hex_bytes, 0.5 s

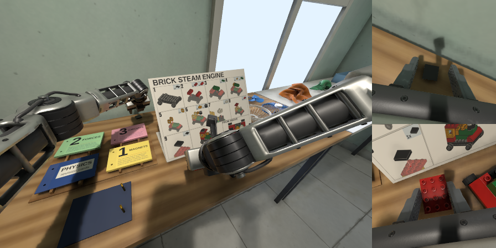R 41 325 274, -15 79 60, 97 0 25, 47. L -274 333 617, -38 76 53, 81 0 58, 56. Base. Camera 1131, 0 57 82, 100 0 0

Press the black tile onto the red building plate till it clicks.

AADB3951496E80362AAD48008008008008008007EB800800800
